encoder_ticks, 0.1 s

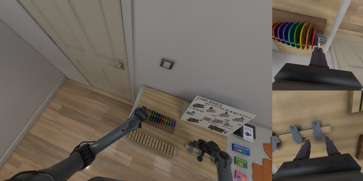R joints -23 22 19 76 -44 -50 40, 210 -473 64, 0 0 -100, 24 97 0, 50. L joints 5 5 -50 87 12 -70 24, 408 -25 193, 33 -9 -94, 25 97 0, 3. Torso joints 772. Base. Camera 218 8 1041, 39 5 -92, 13 -99 0
1790,2298,2262,2907,1544,1480,2508,50,2110,2105,1476,3039,2189,1249,2324,3,772,0,0,2048

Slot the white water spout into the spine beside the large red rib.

1790,2298,2263,2908,1543,1479,2509,50,2109,2102,1481,3035,2185,1251,2323,18,772,0,0,2048
